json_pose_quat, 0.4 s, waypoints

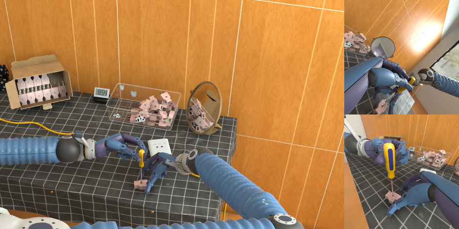R 676 -293 627, -31 56 -77, 88 47 -1, 37, tips 15 4 144, 15 78 142, 6 35 80, -9 31 70. L 672 -274 743, -37 -93 -1, -93 37 -3, 13, tips 17 -27 145, 24 -55 142, 7 -55 142, -9 -29 61. Camera -521 -616 1936, 76 15 -64, 22 -97 3
{"right": {"position": [0.676, -0.293, 0.627], "rotation": [0.295, -0.483, -0.806, -0.173], "gripper": 0.037, "thumb": [0.015, 0.004, 0.144], "index": [0.015, 0.078, 0.142], "middle": [0.006, 0.035, 0.080], "ring": [-0.009, 0.031, 0.070]}, "left": {"position": [0.672, -0.274, 0.743], "rotation": [0.576, 0.389, -0.595, 0.404], "gripper": 0.013, "thumb": [0.017, -0.027, 0.145], "index": [0.024, -0.055, 0.142], "middle": [0.007, -0.055, 0.142], "ring": [-0.009, -0.029, 0.061]}}

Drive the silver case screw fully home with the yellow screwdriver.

{"right": {"position": [0.676, -0.294, 0.627], "middle": [0.007, 0.035, 0.080]}, "left": {"position": [0.672, -0.274, 0.742], "rotation": [0.586, 0.374, -0.606, 0.387], "gripper": 0.000, "thumb": [0.018, -0.057, 0.141], "index": [0.021, -0.040, 0.136], "middle": [0.005, -0.041, 0.135]}}
